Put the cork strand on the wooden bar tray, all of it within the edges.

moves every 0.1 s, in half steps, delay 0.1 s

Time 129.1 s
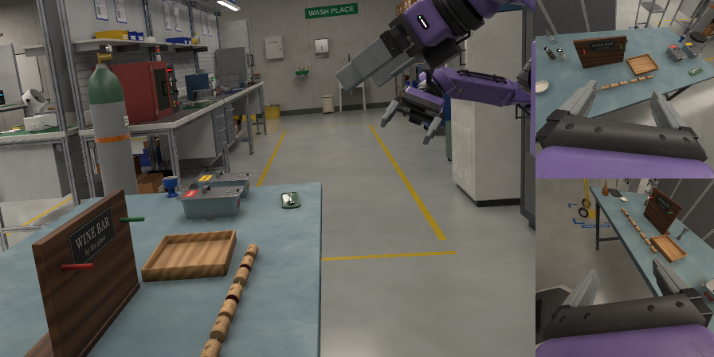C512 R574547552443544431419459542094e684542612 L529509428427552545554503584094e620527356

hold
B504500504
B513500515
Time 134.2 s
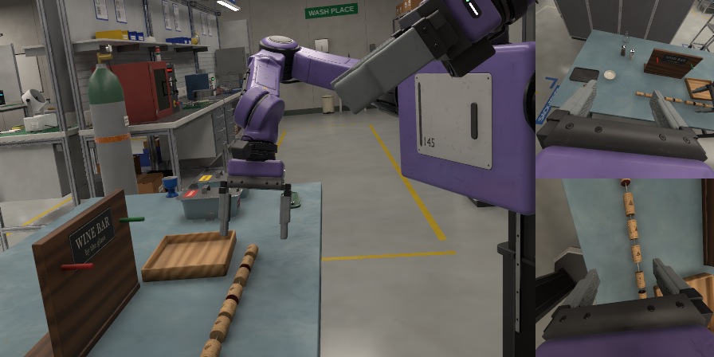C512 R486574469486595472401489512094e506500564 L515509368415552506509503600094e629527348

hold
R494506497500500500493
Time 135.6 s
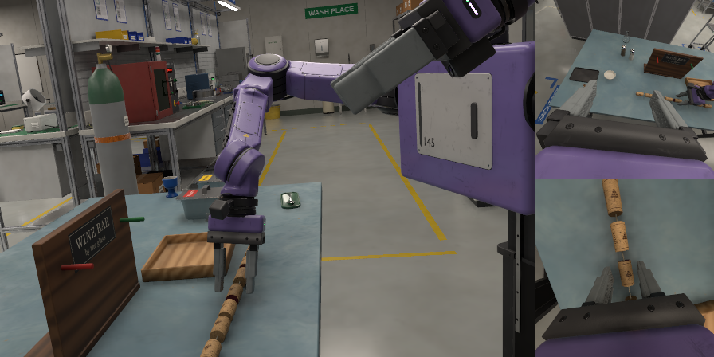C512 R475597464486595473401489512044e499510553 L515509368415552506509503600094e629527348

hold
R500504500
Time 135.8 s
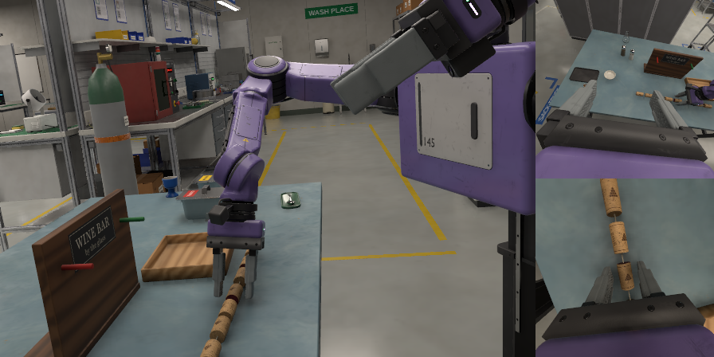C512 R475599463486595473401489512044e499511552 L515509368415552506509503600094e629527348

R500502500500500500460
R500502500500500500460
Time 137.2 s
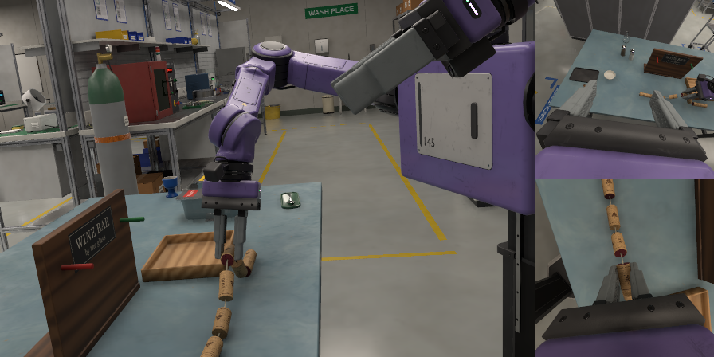C512 R474578463486595473401489512022e501503556 L515509368415552506509503600094e629527348

R500344500499506499500
R500342500499514499500
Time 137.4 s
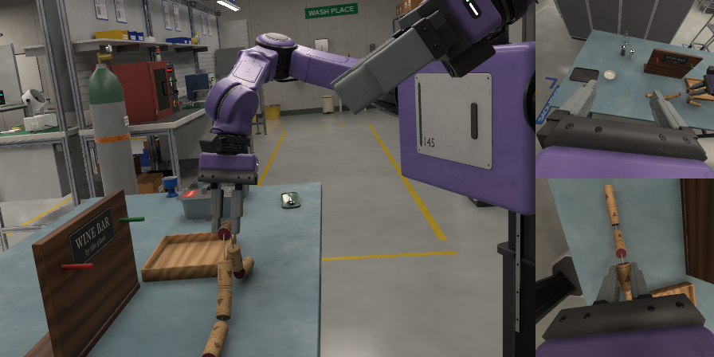C512 R474566463486595473401489512022e503498557 L515509368415552506509503600094e629527348

R500342500496526499500
R499344501494536497500
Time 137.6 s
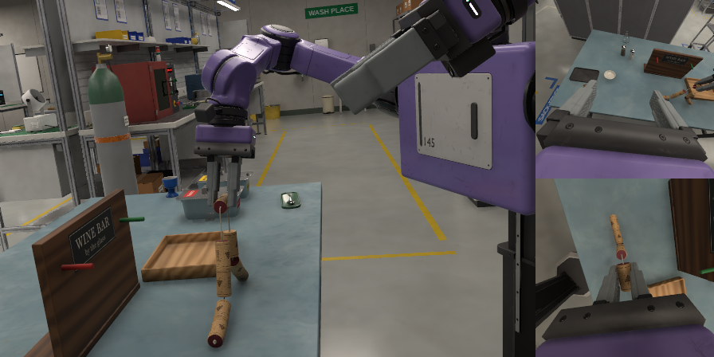C512 R474554463485595473402489516022e506494558 L515509368415552506509503600094e629527348

R495350506494546497500
R491358513494550497500
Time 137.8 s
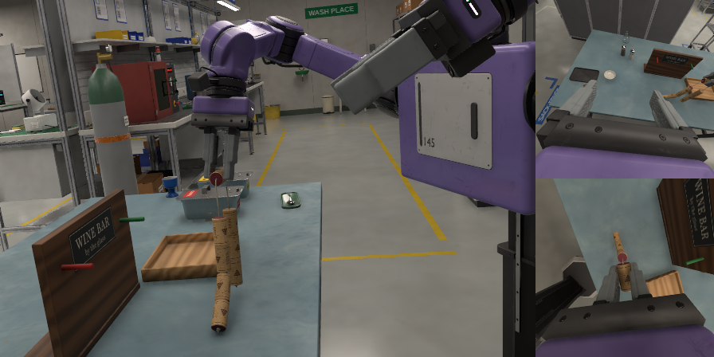C512 R474540463482595473405490529022e509487558 L515509368415552506509503600094e629527348

R484386523494552497500
R478418537493554499500
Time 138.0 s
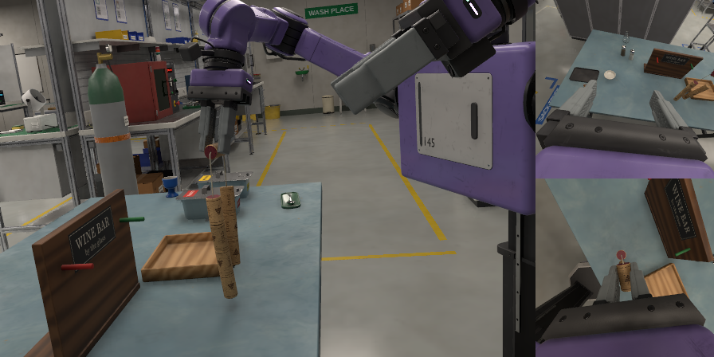C512 R473530465479594474409492541022e511484558 L515509368415552506509503600094e629527348

R469454553491554498500
R458476567491554498500
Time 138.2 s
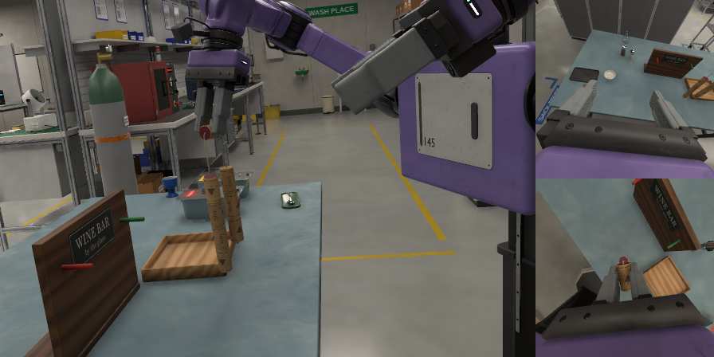C512 R472526467477594475414493551022e512483559 L515509368415552506509503600094e629527348

R451490585491554498500
R444498595493554499500
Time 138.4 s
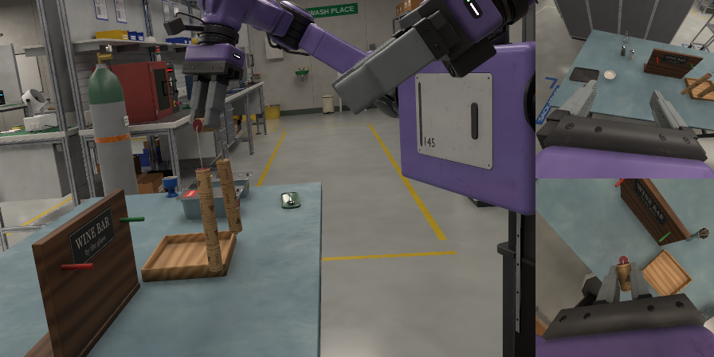C512 R468524474474593476424495565022e514483563 L515509368415552506509503600094e629527348

R440500602493554499500
R439500604493554499500
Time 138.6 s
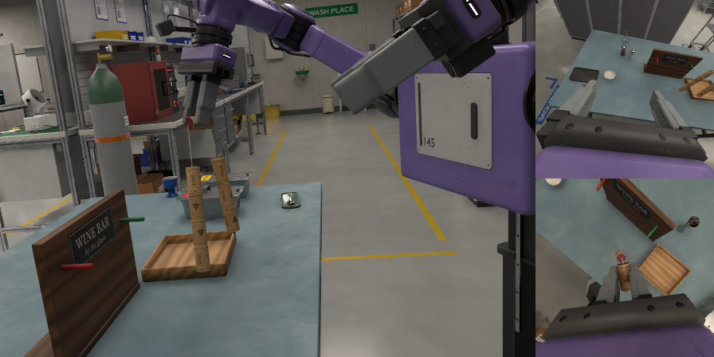C512 R464524479471593477432497573022e515483566 L515509368415552506509503600094e629527348

R444500598493554499500
R448500588493554499500
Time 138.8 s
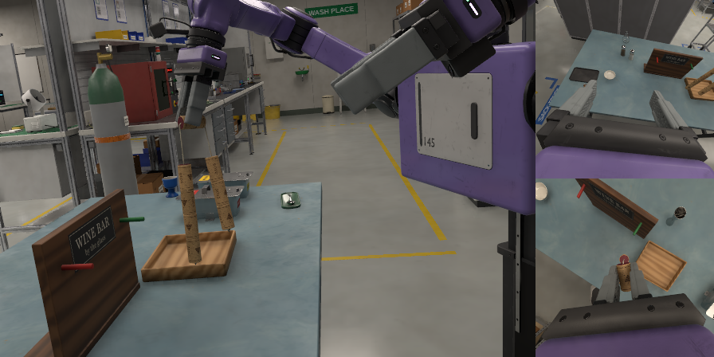C512 R459524489468593480446499584022e517486571 L515509368415552506509503600094e629527348

R458500573494554497500
R466500558494554497500
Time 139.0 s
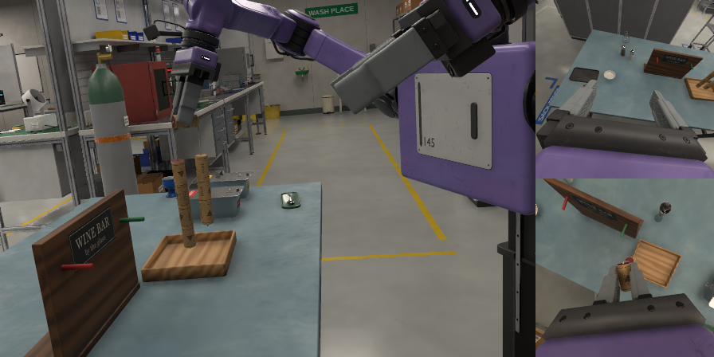C512 R455524495466592483458501591022e518486574 L515509369415552506509503600094e629527348

R477500544494554497500
R483500531493554499500
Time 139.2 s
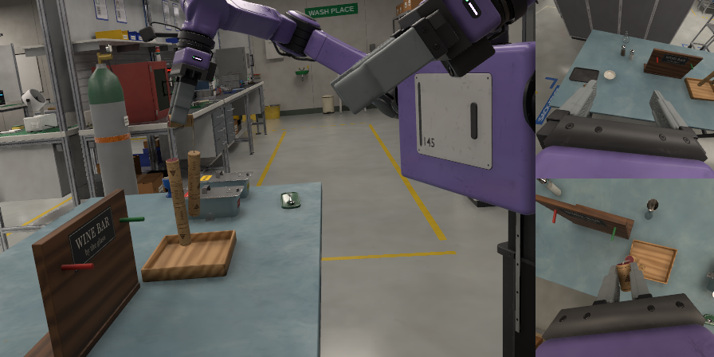C512 R453524498465593485468503595022e519487574 L515509368415552506509503600094e629527348

R490506520493554499500
R495512512493554499500
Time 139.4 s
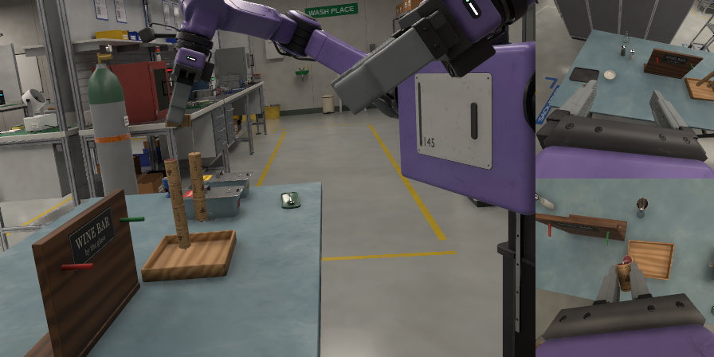C512 R452524500464592489482505598022e519486574 L515509368415552506509503600094e629527348

R497518506493550499500
R500524503493546499500
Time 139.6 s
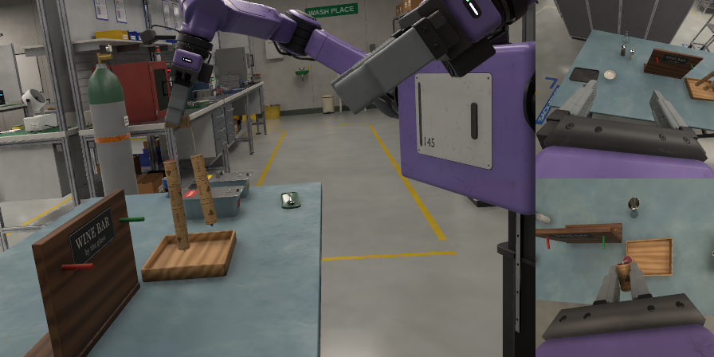C512 R451525501462592493499507600022e519486574 L515509368415552506509503600094e629527348

R500522503494538497500
R501520501496528499500
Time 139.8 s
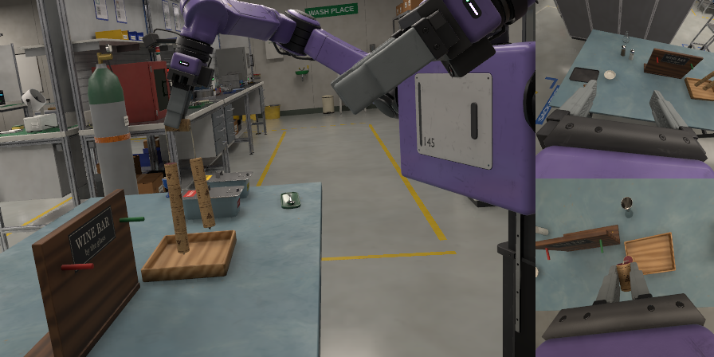C512 R451527501462592495510509599022e518486573 L515509368415552506509503600094e629527348

hold
R500506500
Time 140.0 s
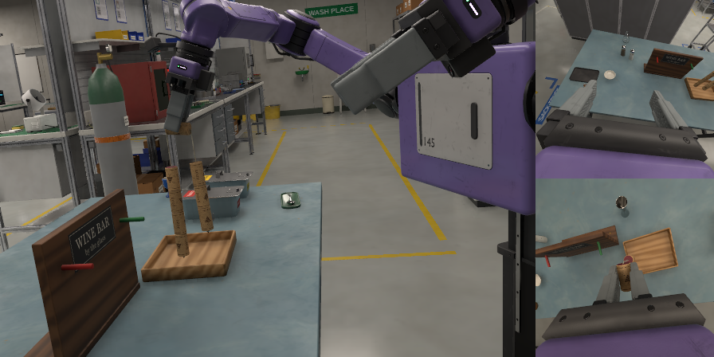C512 R451528502462593497515510598022e518486573 L515509368415552506509503600094e629527348

R500502500500504500500
hold
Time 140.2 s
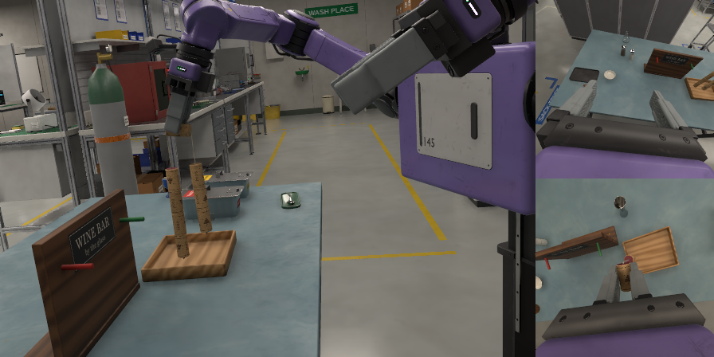C512 R451529502462592497517510598022e518486573 L515509368415552506509503600094e629527348

hold
hold
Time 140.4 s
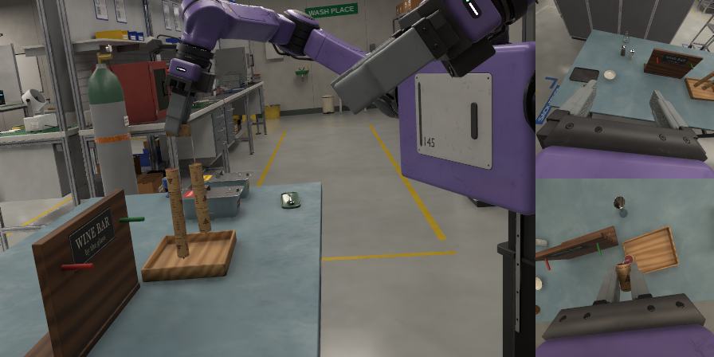C512 R451529502462593497518510598022e518486573 L515509368415552506509503600094e629527348

hold
hold
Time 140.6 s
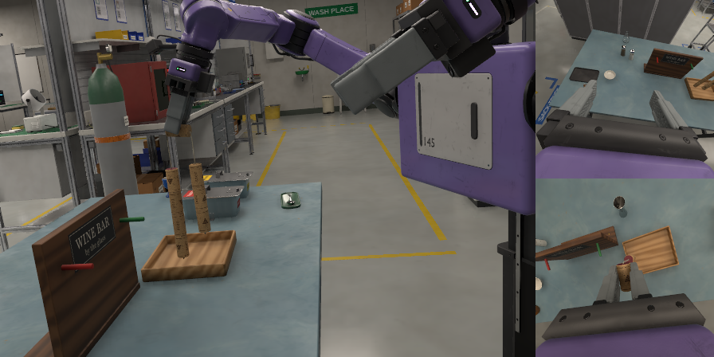C512 R451529502462593498518510598022e518486573 L515509368415552506509503600094e629527348

hold
R500510503
R499524504499500499500
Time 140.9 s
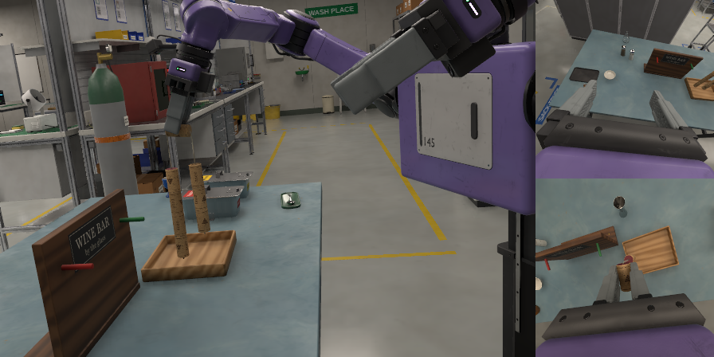C512 R451529502462593498518510598022e518486573 L515509368415552506509503600094e629527348

R497550506
R496572513
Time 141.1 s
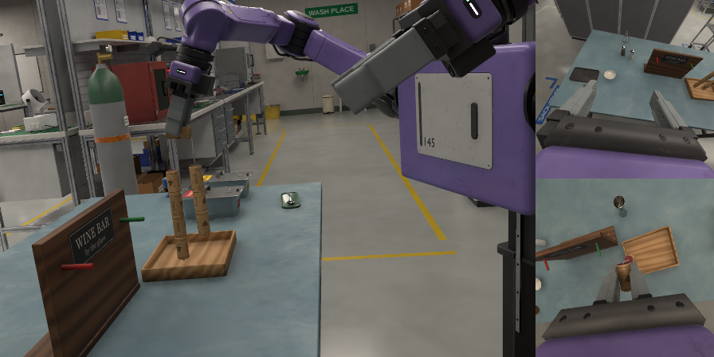C512 R451530502462593497518510598022e518487573 L515509368415552506509503600094e629527348

R486586539501504499500
R478590569503510500500
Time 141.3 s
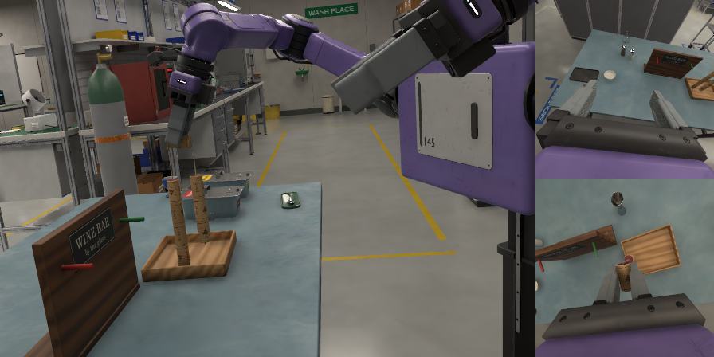C512 R451538503463593497518510598022e517490575 L515509368415552506509503600094e629527348

R472594591501518501500
R470598599500524500500
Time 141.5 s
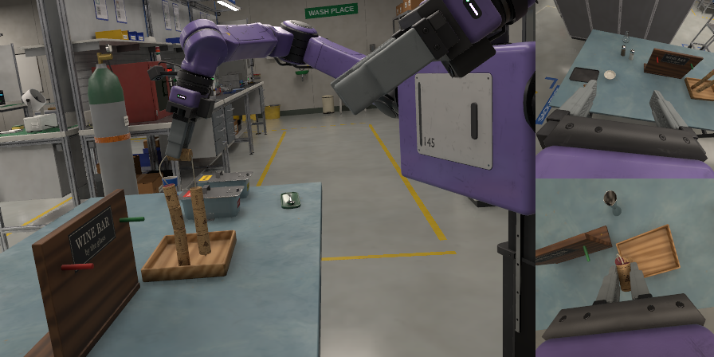C512 R449544509463593499522510597022e518493578 L515509368415552506509503600094e629527348

R469604594497532500500
R472608582496538499500
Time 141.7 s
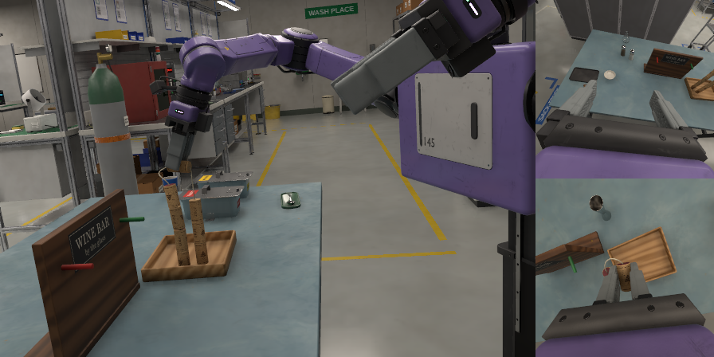C512 R446552517463593501529510595022e519497582 L515509369415552506509503600094e629527348

R474612568494544497500
R477614555493546496500
